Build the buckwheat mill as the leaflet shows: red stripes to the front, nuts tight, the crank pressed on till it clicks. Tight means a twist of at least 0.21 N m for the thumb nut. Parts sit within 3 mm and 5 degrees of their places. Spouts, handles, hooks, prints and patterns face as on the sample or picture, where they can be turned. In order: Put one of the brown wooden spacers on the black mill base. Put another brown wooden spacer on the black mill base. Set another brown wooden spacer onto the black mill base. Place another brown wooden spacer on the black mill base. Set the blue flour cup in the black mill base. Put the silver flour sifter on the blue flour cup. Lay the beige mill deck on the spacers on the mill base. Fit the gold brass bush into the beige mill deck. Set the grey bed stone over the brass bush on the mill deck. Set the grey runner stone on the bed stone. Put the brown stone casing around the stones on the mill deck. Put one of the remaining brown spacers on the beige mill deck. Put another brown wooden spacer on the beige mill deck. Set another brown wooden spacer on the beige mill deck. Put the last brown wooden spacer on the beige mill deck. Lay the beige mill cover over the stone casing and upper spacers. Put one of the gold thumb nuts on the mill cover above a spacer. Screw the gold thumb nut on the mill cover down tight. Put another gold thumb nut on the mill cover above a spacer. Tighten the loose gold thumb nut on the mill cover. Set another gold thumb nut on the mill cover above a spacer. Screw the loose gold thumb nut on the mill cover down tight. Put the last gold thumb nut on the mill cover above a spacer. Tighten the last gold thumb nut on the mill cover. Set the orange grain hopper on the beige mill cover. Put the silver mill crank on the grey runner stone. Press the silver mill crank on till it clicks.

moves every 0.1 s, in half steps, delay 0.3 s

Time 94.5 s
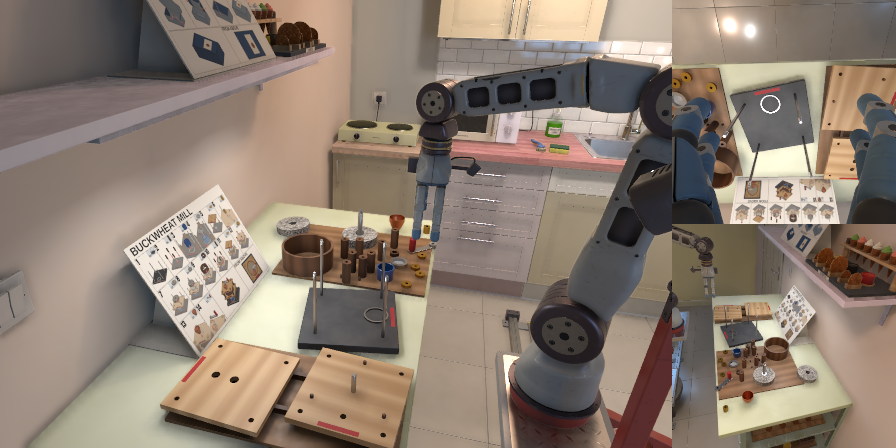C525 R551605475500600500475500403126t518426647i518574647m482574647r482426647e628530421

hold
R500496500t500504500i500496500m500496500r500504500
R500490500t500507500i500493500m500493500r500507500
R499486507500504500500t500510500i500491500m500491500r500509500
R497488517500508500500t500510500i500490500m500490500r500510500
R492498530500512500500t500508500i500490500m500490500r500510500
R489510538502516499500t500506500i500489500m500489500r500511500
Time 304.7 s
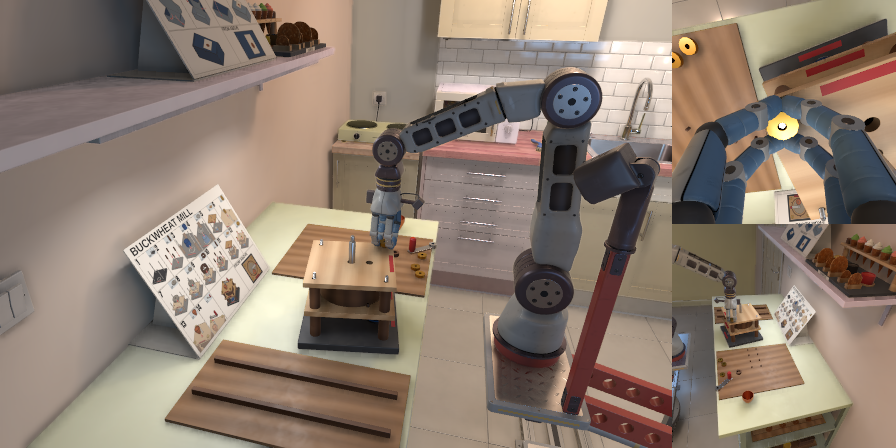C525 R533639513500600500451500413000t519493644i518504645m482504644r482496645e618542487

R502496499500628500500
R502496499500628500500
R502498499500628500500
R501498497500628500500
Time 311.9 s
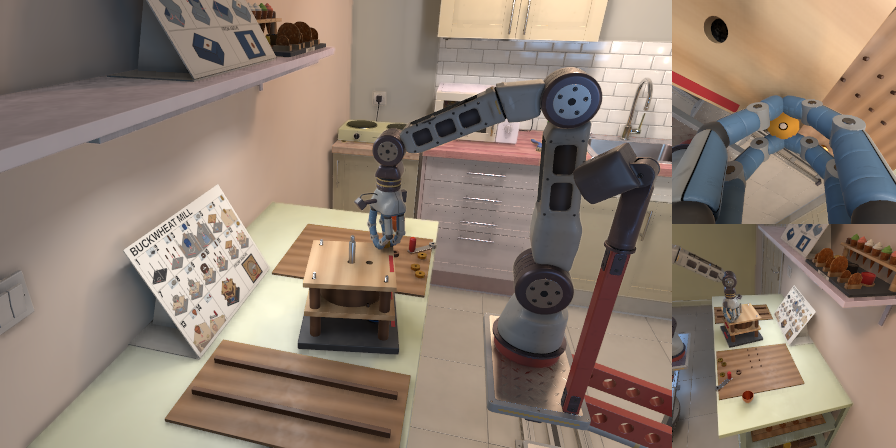C525 R533639513501600500462500593000t519494644i518505645m482504645r482496645e618542487

R498496496501628502500
R499496498501628502500
R497496499500626500500
R497496499500626500500t499504498i500490494m500491495r500509495
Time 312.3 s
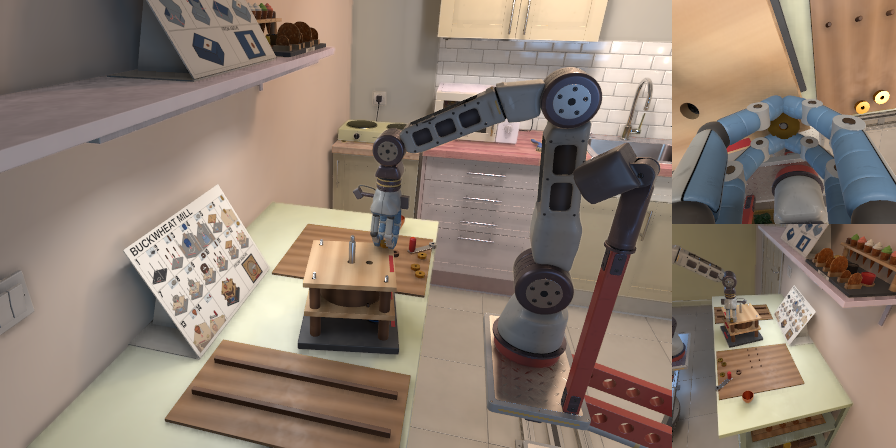C525 R534639513500600500549500587000t519494644i518505645m482504645r482496645e618542487

R497496499500620500500t499495501i500503499m500504500r500496500
R497496499500578500500t499489502i500511501m500512502r500488502
R497496499500532500500t499489502i500512501m500513502r500487502
Rt500491502i500512502m500512502r500487502
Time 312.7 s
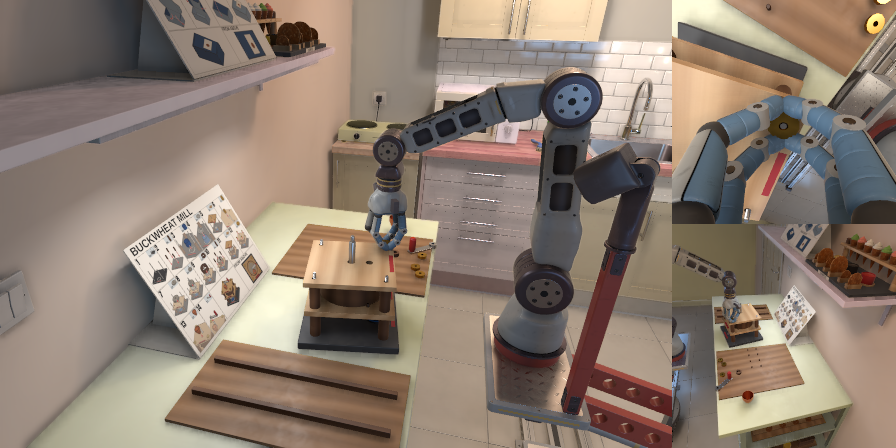C525 R534639513500600500599500517000t519494644i518505645m482505645r482495645e618542487

Rt500497501i500509501m500506501r500494501
R502500499500492500500i500502500m500501500r500499500
R502500499500450500500t500501500i500499500m500499500
R500500500500404500500i500497500
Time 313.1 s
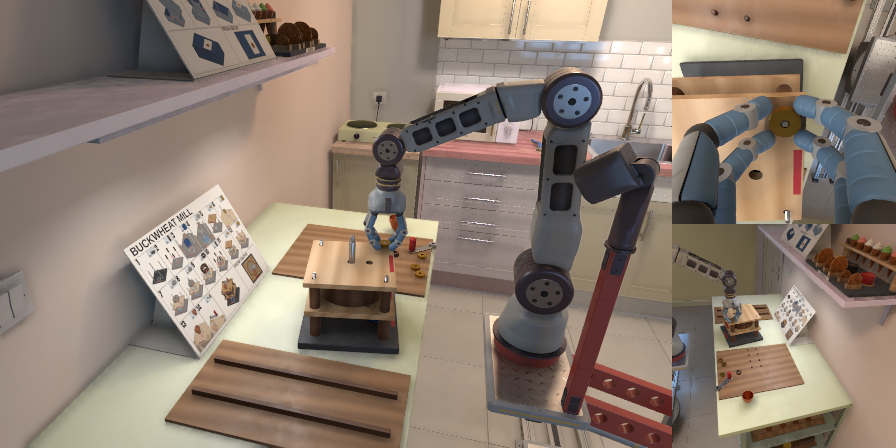C525 R533639513500600500600500493021t518482647i518518647m482518647r482482647e618542487

R498500501500378500500
R500500500500374500500
R500500500500374500500
R500500500500374500500
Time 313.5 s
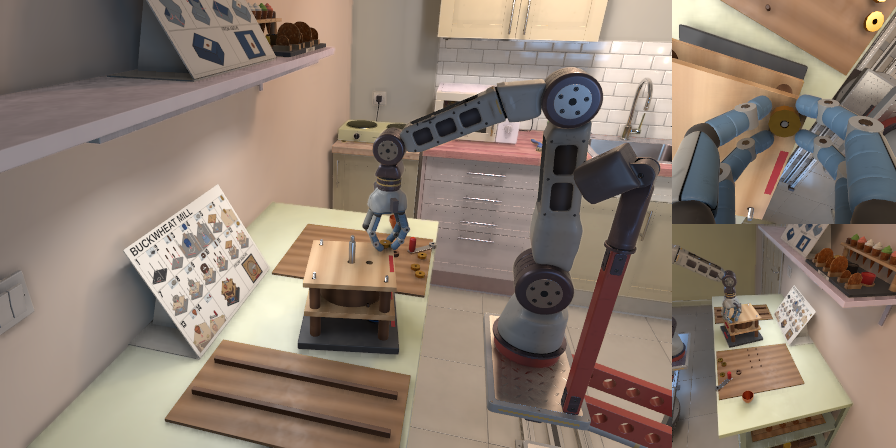C525 R533639513500600500593500536020t518482647i518518647m482518647r482482647e618542487

R500500500500372500500
R500500500500372500500
R500500500500372500500
R500500500500372500500
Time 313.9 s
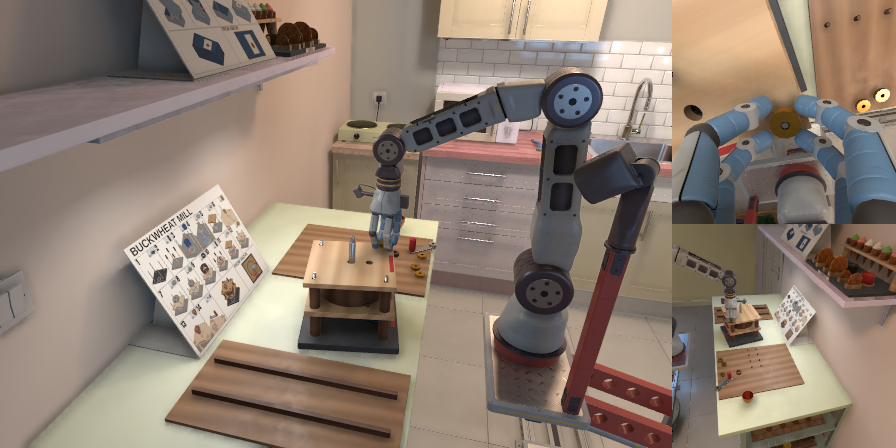C525 R533639513500600500531500595020t518482647i518517647m482518647r482482647e618542487

R500500500500372500500
R500500500499374498500
R500500500499374498500
R500500500500372500500
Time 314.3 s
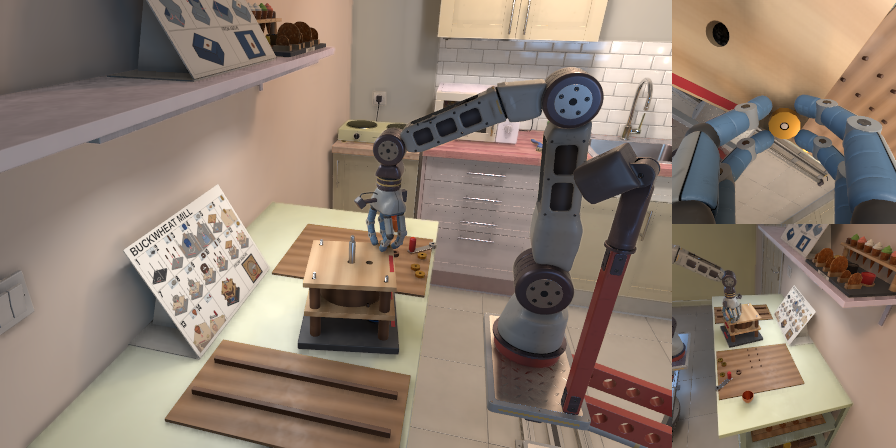C525 R533639513500600500444500583020t518482647i518517647m482518647r482482647e618542487

R500500500500372500500
R500500500500372500500
R500500500500374500500
R500500500500374500500
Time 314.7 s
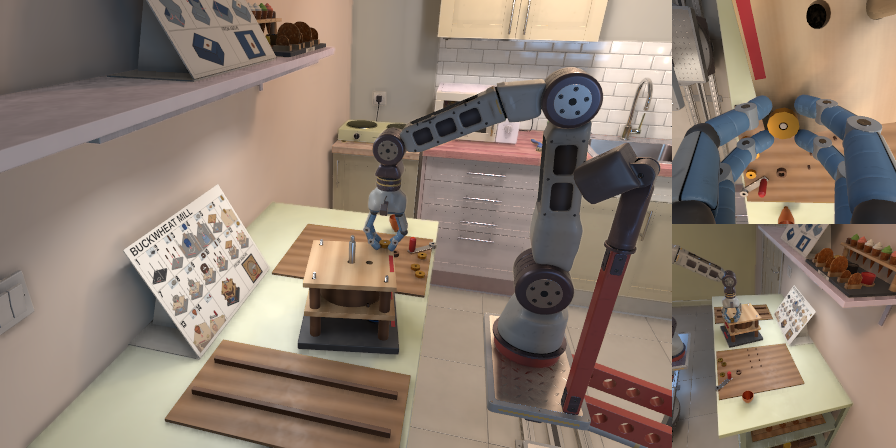C525 R533639513500600500400500508020t518482647i518517647m482518647r482482647e618542487

R500500500500372500500
R500500500500372500500
R500500500500372500500
R500500500500374500500
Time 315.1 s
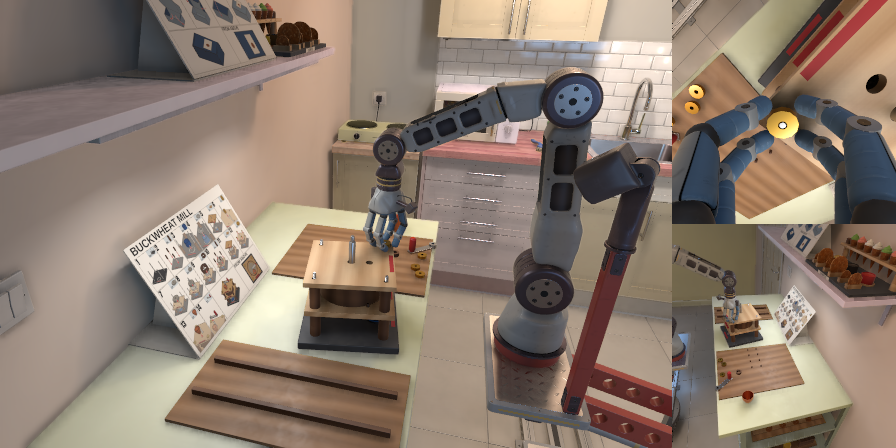C525 R533639513500600500431500428020t518482647i518517647m482518647r482482647e618542487

R500500500500374500500
R500500500500372500500t500502500i500498500m500498500r500502500
R500500500502372499500t500506500i500495500m500495500r500505500
R500500500500380500500m500495500r500505500
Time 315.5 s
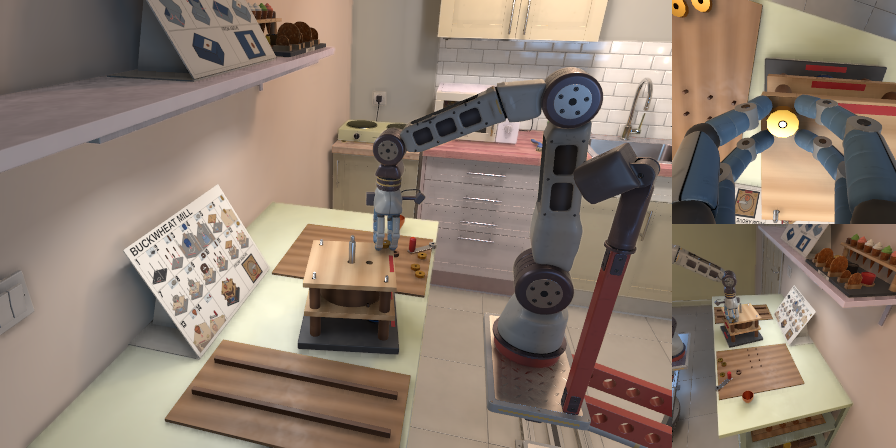C525 R533639513500600500513500401020t518482647i518517647m482518647r482482647e618542487

R500500500500422500500t500506500i500495500m500495500r500505500
Rt500500499i500495500m500494500r500505500
Rt500499500i500495500m500495500r500505500
R500500500500500500500i500499500m500494500r500505500
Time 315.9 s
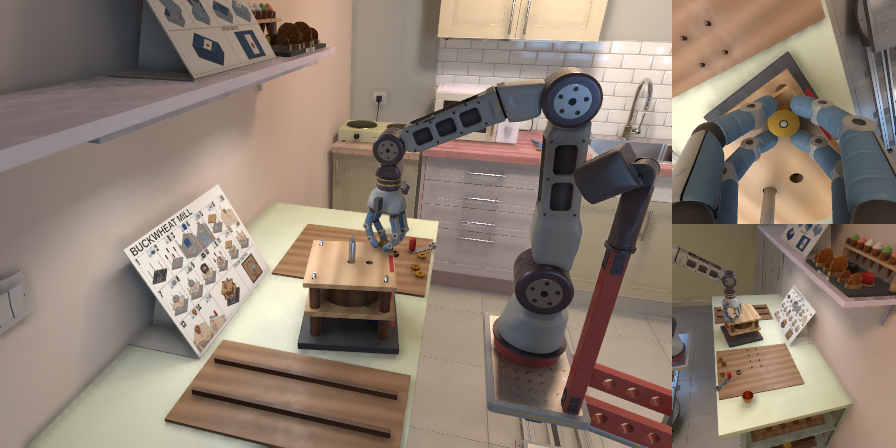C525 R533639513500600500583499445010t519487647i518513647m482514647r482486647e618542487

Rm500500499r500506500
Rt500503499i500495498m500495498r500504498
R500500500500508500500t500508497i500488495m500488495r500510495
R500500500500548500500t500510496i500483493m500484493r500514493
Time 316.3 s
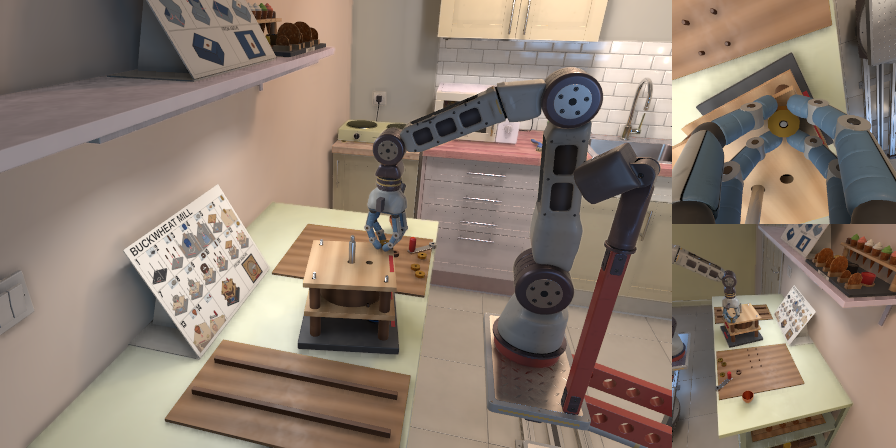C525 R533639513500600500586500450009t519487647i518511647m482510648r482491647e618542487

R500500500500592500500m500487494
R500500500500618500500t499508496i500486493m500487493r500513493
R498498501500624500500t499509496i500485492m500484492r500516492
R498498501500624500500t499510495i500483491m500483491r500518491
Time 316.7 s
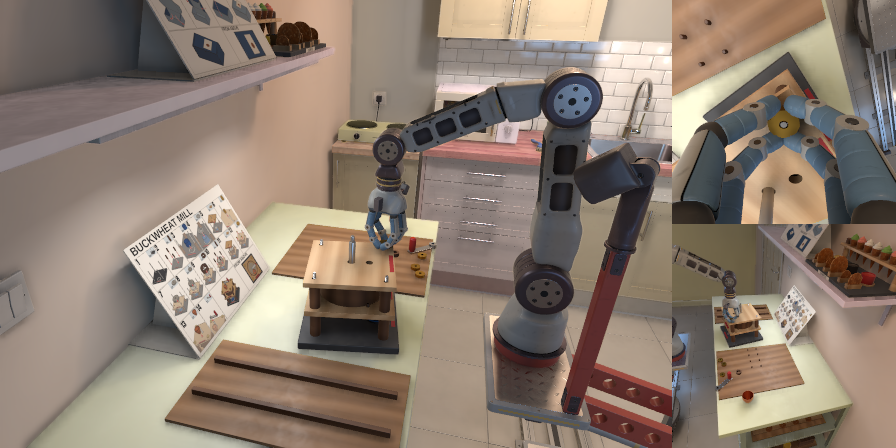C525 R533639513501600500574499432000t519492645i518507646m482506646r482494646e618542487

R500498500500624500500i500482491m500482491
R500498500500624500500t500510495r500518491
R500498500500624500500
R500498500500622500500
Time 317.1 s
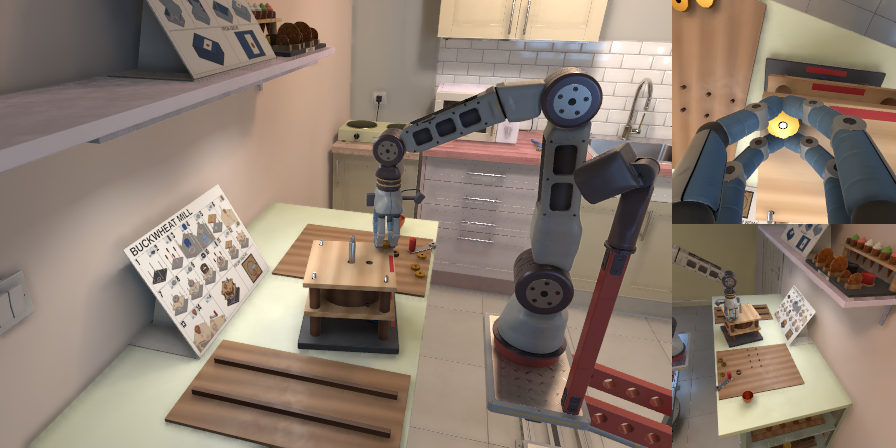C525 R533639513500600500497500400000t519493645i518505645m482504645r482496645e618542487

R502498499500622500500
R502498499500624500500
R502498499500624500500
R502498499500624500500
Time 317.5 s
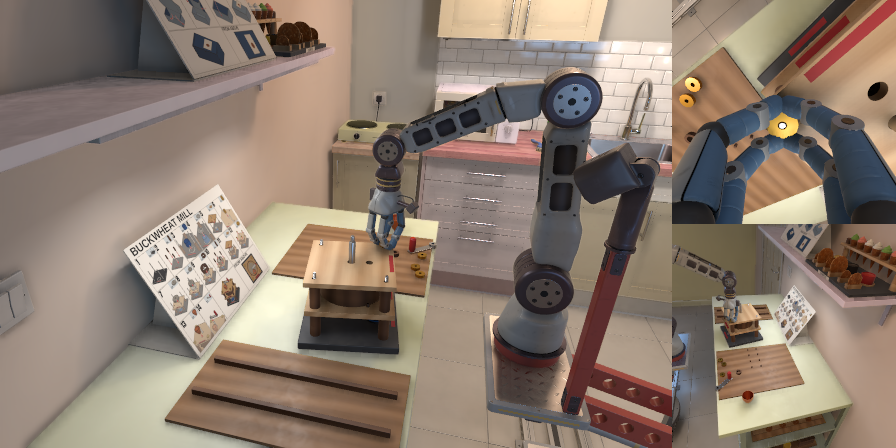C525 R533639513500600500422500438000t519494644i518504645m482503645r482496645e618542487

R502496499500620500500
R501496497500604500500
R501498497498586501500
R501498497498574501500
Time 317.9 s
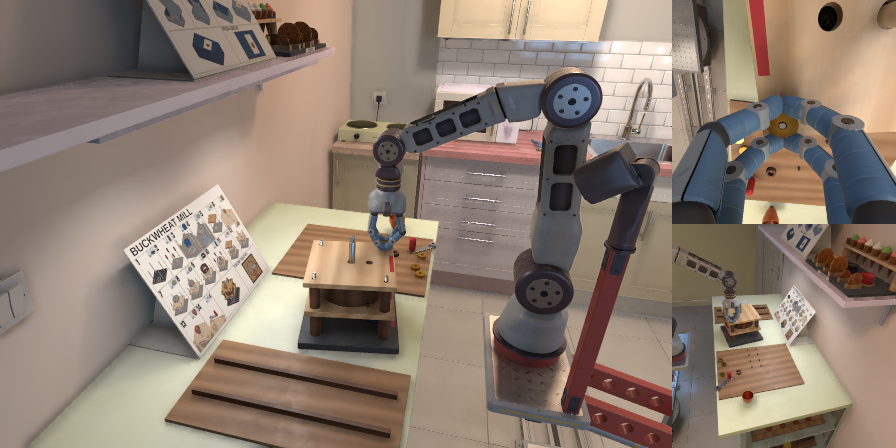C525 R533639513500600500402500520000t519494644i518504645m482503645r482496645e618542487

R501496497500572500500
R501496497500572500500
R500496496500572500500
R500496496498572501500
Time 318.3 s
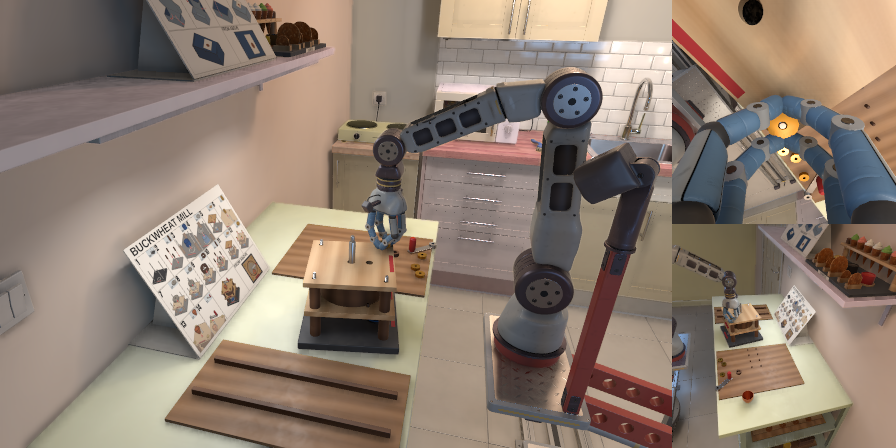C525 R533639513500600500430500572000t519494644i518504645m482504645r482496645e618542487

R498496496500572500500
R499496498500572500500
R498496496500572500500
R498496496498572501500
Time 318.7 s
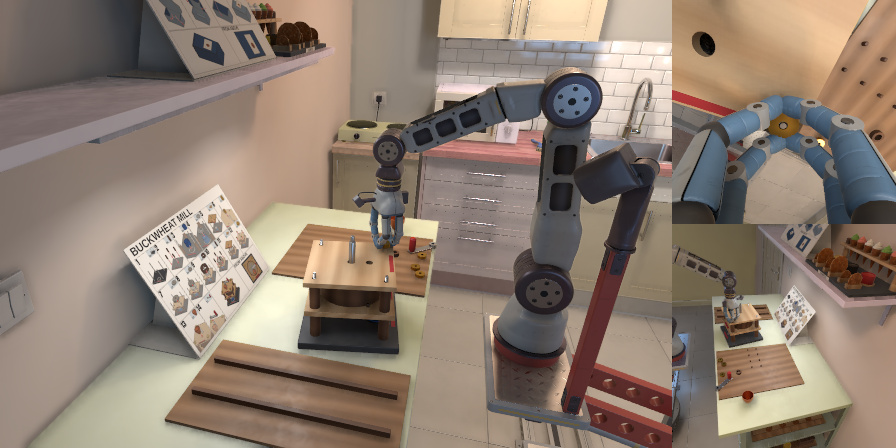C525 R533639513500600500474500597000t519494644i518504645m482505645r482497645e618542487

R498496496501572502500
R499496498501572502500
R499496498500570500500t499510496m500481490r500512493
R499496498498554501500
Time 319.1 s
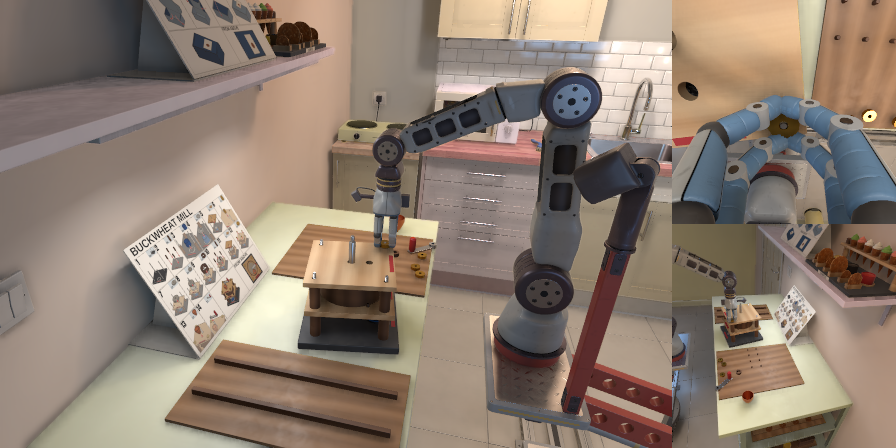C525 R534639513501600500524500597000t519493644i518502645m482506646r482499644e618542487

R496496497500536500500
R496496497500528500500
R497496499500526500500
R500500500500498500500
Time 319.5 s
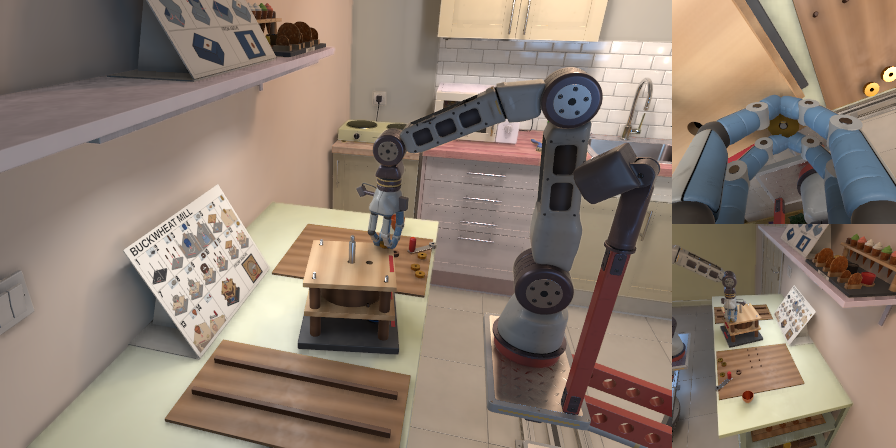C525 R534639513500600500561500579000t519493645i518502645m482506646r482500644e618542487

hold
hold
hold
hold
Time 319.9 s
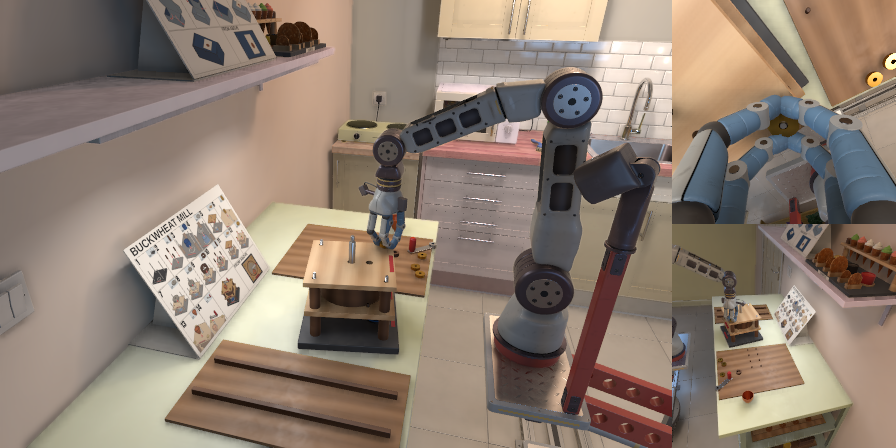C525 R534639513501600500566499575000t519493645i518502645m482505646r482499644e618542487

R499500498500512500500
R499500498500524500500
R499500498500530500500
R500500500500530500500t499511494i500487493r500510495
R500500500500520500500
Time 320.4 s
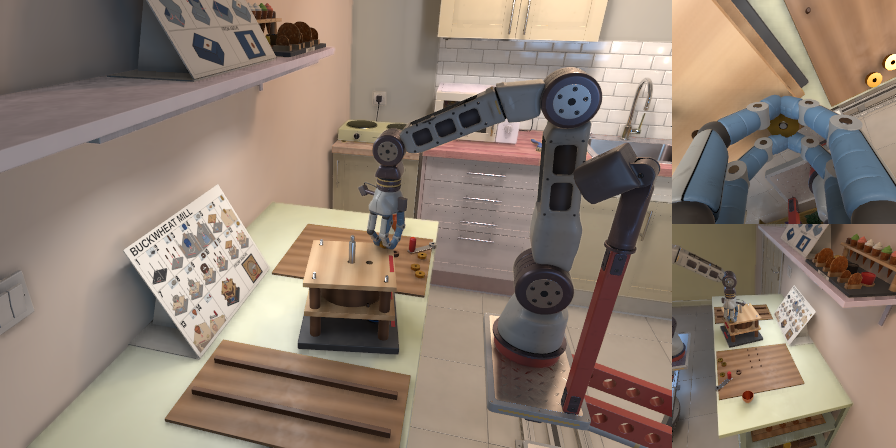C525 R534639513501600500569499572000t519493645i518502645m482506646r482500644e618542487

R500500500500510500500
hold
hold
Rt499509495i500490494m500483492r500507496
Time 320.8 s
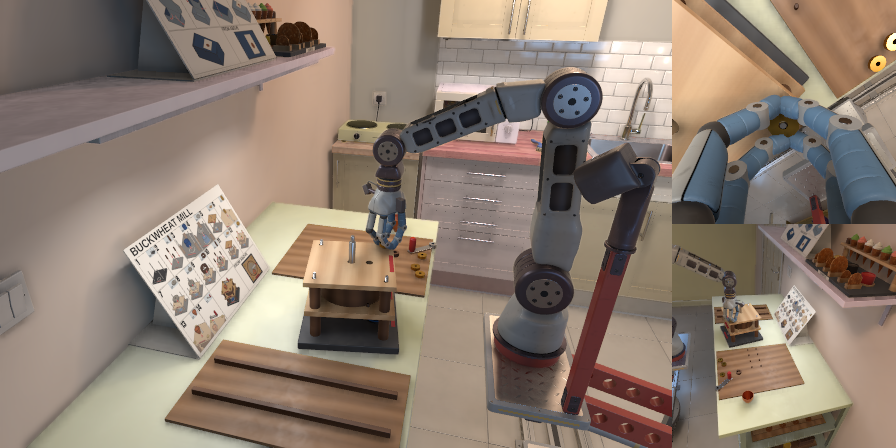C525 R534639513501600500579499561000t520493645i518502645m482508647r482500644e618542487

R500498500t500503499i500497499m500494498r500503499
Rt500499500i500501500m500499500r500499500
Rm500500499
Rm500501500r500498500
Rt500500499i500501500m500501500
Rt500497500i500504500m500502500r500495501
R499496498t499492500i500512500m500506499r500486501
Rt499488501i500518501m500507500r500479502
Rt499492501i500521502m500505500r500475504
Rt499498501i500522503m500504501r500472506
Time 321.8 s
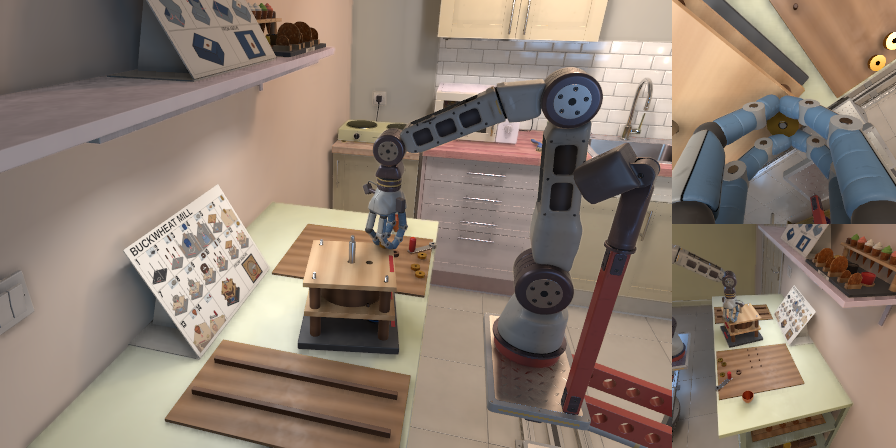C525 R534639513501600500579499561000t520490645i518503645m482512647r482500643e618542487

R498498501t500502501i500515502m500501500r500475505
R498498501t500501500i500501500m500499499r500497501
R500482500500500500500t500504498i500488498m500492497r500514497
R504464503500492500500t500499500i500498500m500501500r500504500
